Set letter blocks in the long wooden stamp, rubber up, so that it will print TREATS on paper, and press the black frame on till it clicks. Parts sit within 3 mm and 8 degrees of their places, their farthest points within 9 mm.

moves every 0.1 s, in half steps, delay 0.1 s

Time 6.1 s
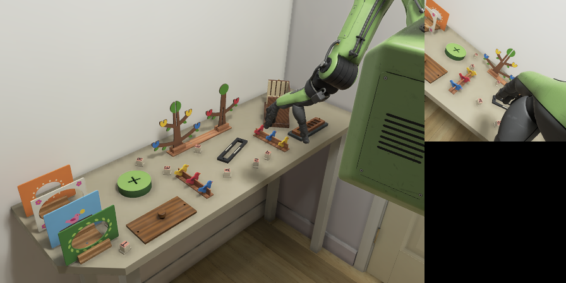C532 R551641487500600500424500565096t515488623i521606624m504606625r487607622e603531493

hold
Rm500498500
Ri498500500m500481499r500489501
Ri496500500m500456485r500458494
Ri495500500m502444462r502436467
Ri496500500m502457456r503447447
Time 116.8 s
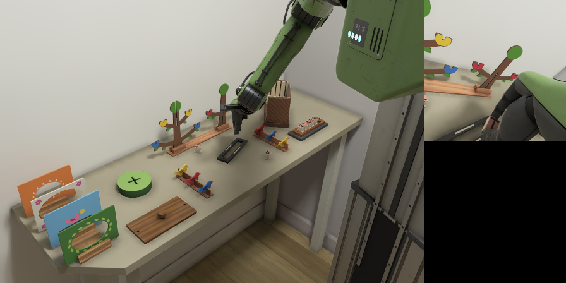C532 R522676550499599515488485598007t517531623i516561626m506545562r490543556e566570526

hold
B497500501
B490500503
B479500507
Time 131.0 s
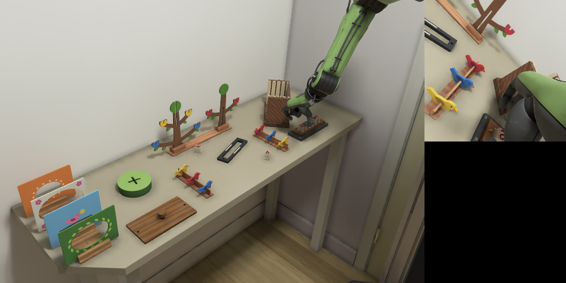C532 R578683573519598511430505571031t516515608i516579608m507543575r490540566e618570564

R480486489503500503500
R496496499
hold
hold
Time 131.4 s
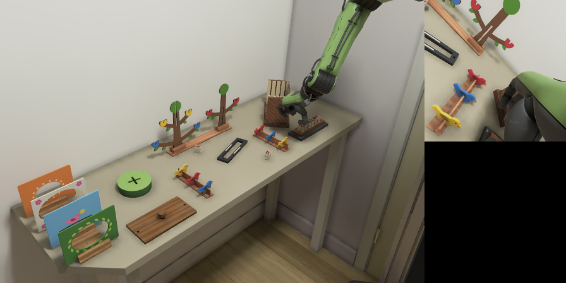C532 R574681571516598514430502571031t516515608i516579608m507543575r490540566e614568565

B500500505
R500500500 B500500519
B500500537
R499500497 B500500550
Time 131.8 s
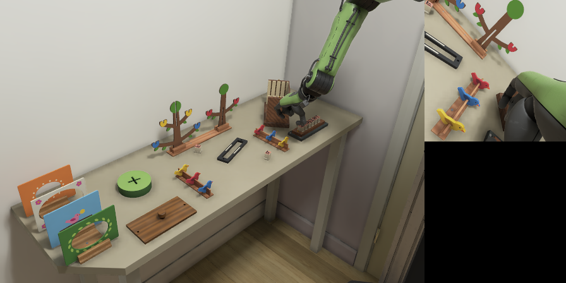C532 R570681568516598514427502569031t516515608i516579608m507543575r490540566e612568564

R497500497 B500500550
R499500497 B500500540
B500500521
hold
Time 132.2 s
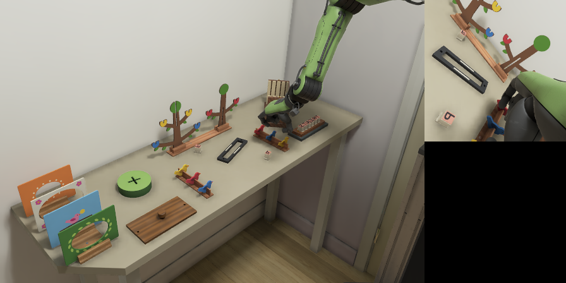C532 R556681555514598516419502558031t516515608i516579608m507543575r490540566e598568556

R503500503
hold
hold
hold
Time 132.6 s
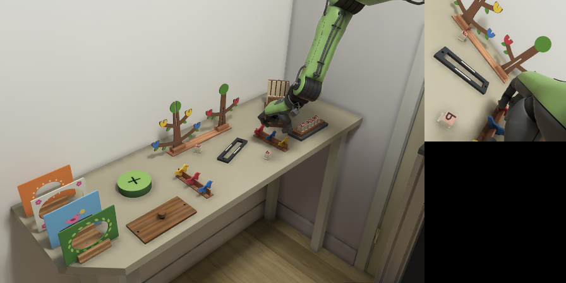C532 R556681555514598516419502558031t516515608i516579608m507543575r490540566e597568555

hold
hold
R477508505501498503500
R451518509505496504500
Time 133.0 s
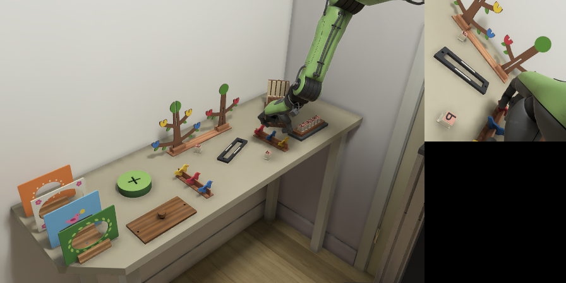C532 R556681555514598516419502558031t516515608i516579608m507543575r490540566e597568555

R429526513509494505500
R411532516510492503500
R403538513510492503500
R401540508510492501500
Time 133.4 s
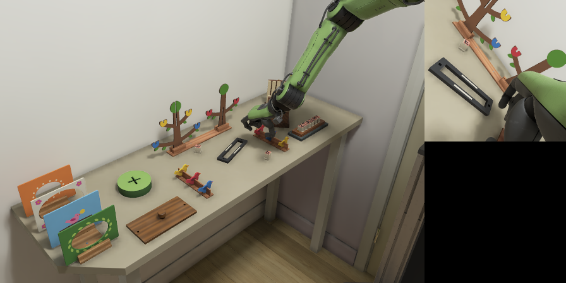C532 R540688559510597522416496554031t516515608i516579608m507543575r490540566e597579550

R414536500509492497500
R431532493508494494500
R453524489504496495500
R470516488501496496500
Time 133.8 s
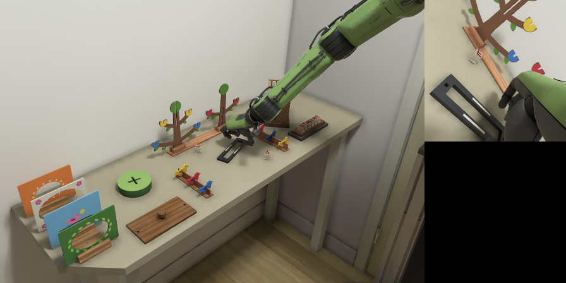C532 R524696558512595529413496550031t516515608i516579608m507543575r490540566e590595536

R487506494
hold
hold
hold
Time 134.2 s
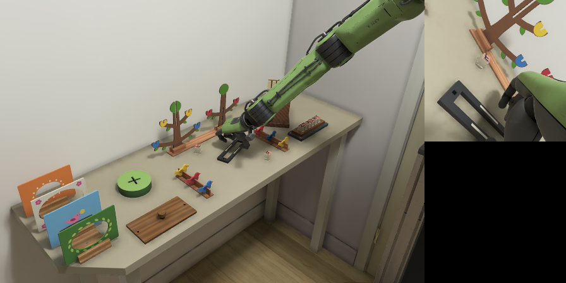C532 R521698557512595529413497548031t516515608i516579608m507543575r490540566e587598530

hold
hold
R497506501503502497500
R497514503504502493500
R498520499
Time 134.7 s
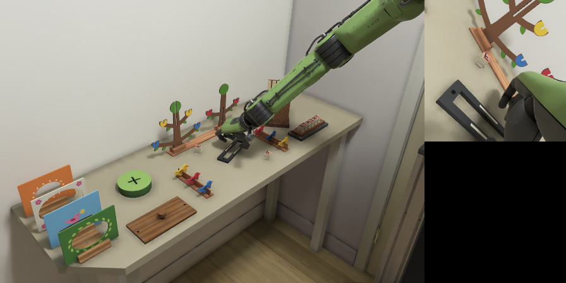C532 R521699557514594530413497549031t516515608i516579608m507543575r490540566e587599530

R501518498499500496500
R501514498498500499500
R502510501496500501500
R500508500
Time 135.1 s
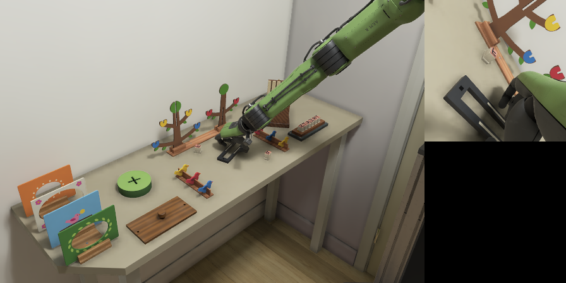C532 R521702557516594529413500549031t516515608i516579608m507543575r490540566e584602524

R500504500497500501500
R500502500
R500502500
R500504500
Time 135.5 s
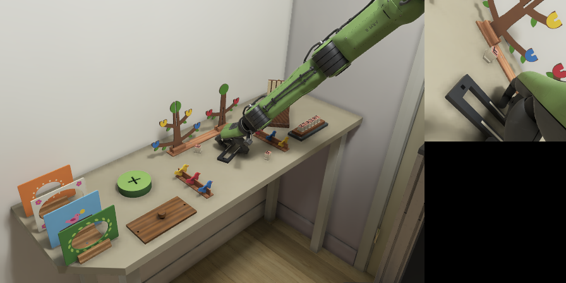C532 R521703557516595528413500549031t516515608i516579608m507543575r490540566e584602523

R500504500497500501500
hold
hold
hold
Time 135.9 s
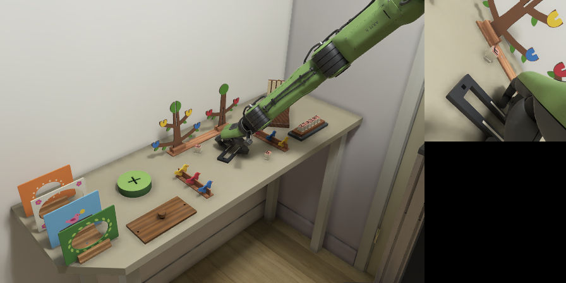C532 R521704557515595527413500549031t516515608i516579608m507543575r490540566e583603522

Rt500504499i500495500
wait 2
Rt501505499i501495499
Rt500501499i500498499m500500499
Rt500505499i501495498m500500497r500500498
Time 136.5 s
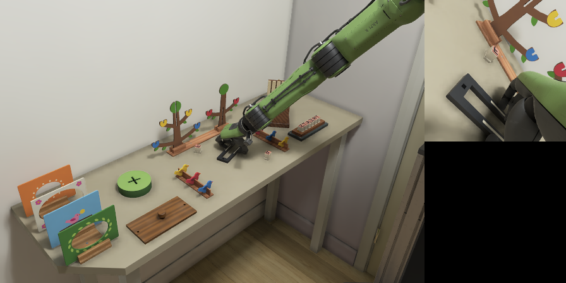C532 R521704557515595527413500549025t516519607i516574608m507543575r490540566e583603522

Rt500507498i501492497r500500497
Rt500509498m500500497
Rt501509498i501492498m500500497r500500497
Rm500500497r500500497
Ri501491498m500500497
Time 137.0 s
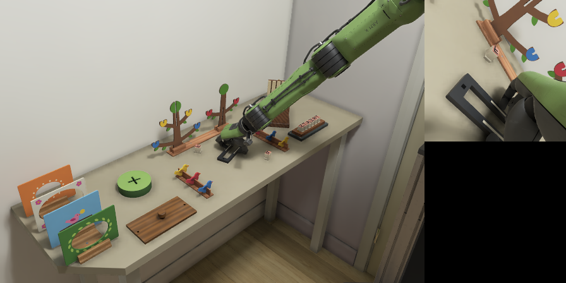C532 R521704557515595527413500549024t516520606i517573607m507543571r490540563e583603522

Rt500507498i501493498m500500497r500500497
Rt500504499i500495499m500500497
Rt500503499i500496499m500500497r500501497
hold
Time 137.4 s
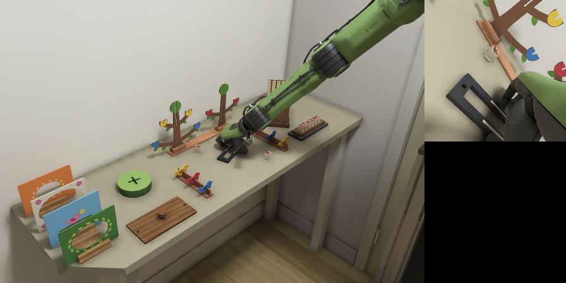C532 R521704557515595527413500549024t516520606i516574607m507543566r490540559e583603522

Rm500501498
Rr500502499
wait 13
R501500498
hold
hold
hold
R502492501502500501500
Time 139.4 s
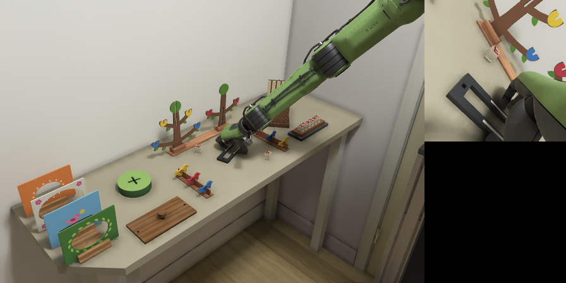C532 R521704557515595527413500549024t516520606i516574607m507544564r490543557e583603522

R502486501
R500478500503500503500
R501474498
R500466500503498505500
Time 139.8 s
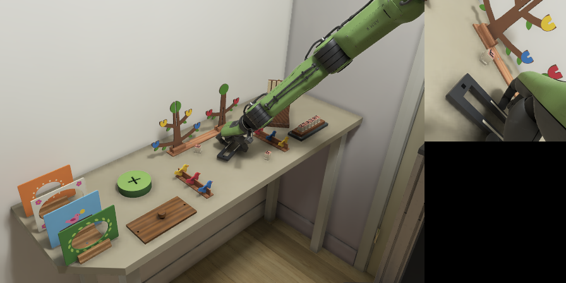C532 R521701557514595529413498549024t516520606i516574608m507544564r490543557e585601526

R502458501503498505500
R517458493503498505500
R535462484
R555468473497498501500i501495499
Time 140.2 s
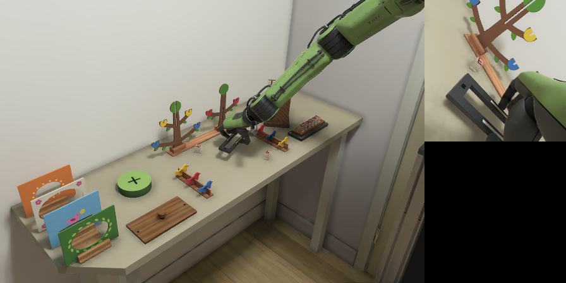C532 R523692556510595530412494548024t516520606i516574608m507544564r490543557e589594536

R569472468494498498500t500505499
R579474464493500496500i501494498m500500499r500500499
R583476464494500494500t500506499i501493498
R582476465494500494500t501507498i501492497
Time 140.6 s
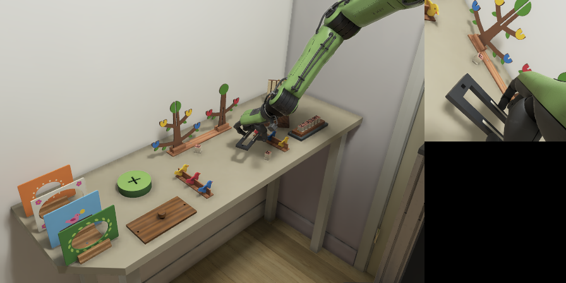C532 R538685549511596527412497548024t516520606i517574607m507545564r490543556e595583547

R579478469494502494500t501508498i501491498
R570480472494502494500
R557484478496500494500m500501499
R533492488
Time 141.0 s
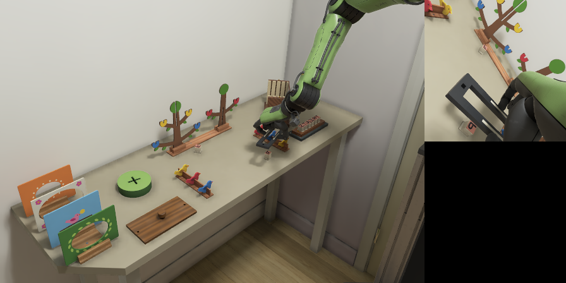C532 R553680543516596523412503548024t517520607i516573608m507544563r490543556e597574553

Rt500507498i501493497
Rt500504499i501496499
R502502501500500500500t500503499m500500501
Rm500499501r500500501
